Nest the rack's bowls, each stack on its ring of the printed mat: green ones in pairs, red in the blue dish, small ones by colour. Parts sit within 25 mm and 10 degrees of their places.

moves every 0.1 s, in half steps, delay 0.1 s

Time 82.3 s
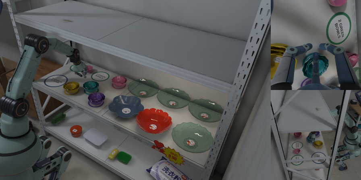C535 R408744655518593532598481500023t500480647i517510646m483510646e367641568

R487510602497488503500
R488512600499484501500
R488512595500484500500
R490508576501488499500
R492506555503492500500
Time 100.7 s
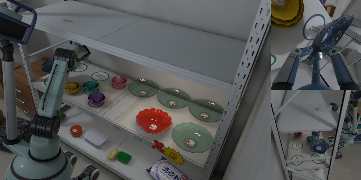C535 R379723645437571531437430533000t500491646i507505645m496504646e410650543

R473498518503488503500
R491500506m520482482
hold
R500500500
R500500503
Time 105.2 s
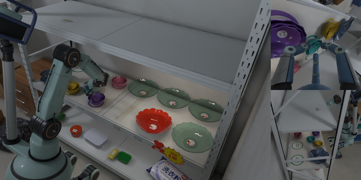C535 R434737592457569559459427555031t500476647i520512647m479512647e423629511

R576500424497522500500
R578500425500522500500
R576500426500522500500
R578500425499522499500
R578500422499522499500
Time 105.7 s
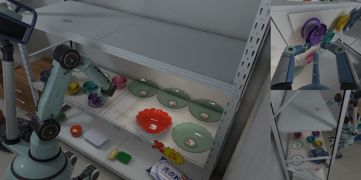C535 R456737571471569567472427563031t500476647i520512647m479512647e425626503

R576500424500522500500
R575500425499522501500
R578500425499522501500
R578500425500522500500
R579500424499522499500
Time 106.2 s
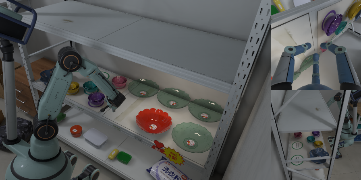C535 R477736549485568572487427567031t500476647i520512647m479512647e431627497

R576500426499522499500
R578500425500522500500
R578500422500524500500
R578500422500524500500
R578500425499522499500
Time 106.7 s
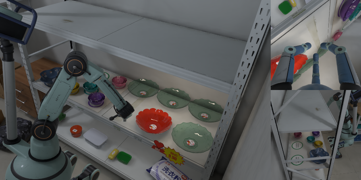C535 R499736528501568573501427568031t500476647i520512647m479512647e440629491

R579500424499522499500
R576500424500524500500
R576500424500524500500
R575500425500524500500
R573500426499522499500
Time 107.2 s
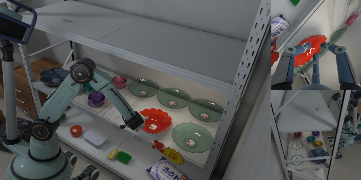C535 R520736507516568571516427566031t500476647i520512647m479512647e449634483

R563500439499518499500
R543500458500514500500
R522500479
hold
hold
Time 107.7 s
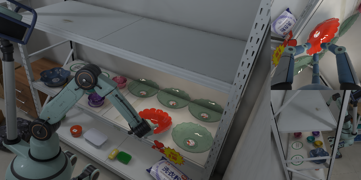C535 R531736497523568569523427564031t500476647i520512647m479512647e454637478

R500500500
R501504501
R503520503499502499500
R503538506
R504544510
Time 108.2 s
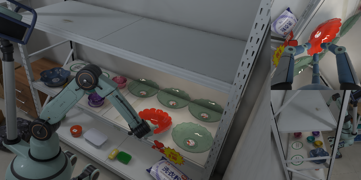C535 R531740498524569569523427565031t500476647i520512647m479512647e456639478

R505542511499500499500
R505532514
R504526516t500506500i495497500m505497500
R505524517
R505522514t500506500i495497500
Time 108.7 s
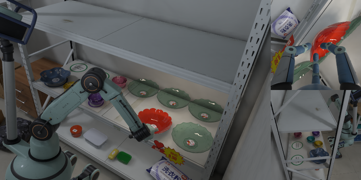C535 R533749502524569568522427565024t500481647i517510647m482511647e461643479

R504514507t500506500i495497500m505497500
Rt500506500i495497500m505497500
Rt500506500i495497500m505497500
Rt500506499i494497499m505497499
Rt500506499i494497499m505497499
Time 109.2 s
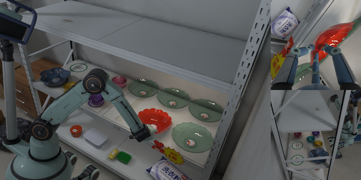C535 R533751503525569568522427565009t500489647i511506647m488507647e462644480

Rt500502500i495497500m505497500
Rt500500499i495496500
Rt500500499i495496499m505496499
Rt500502499i498497499m504497499
Rt500511495i488492491m512492492
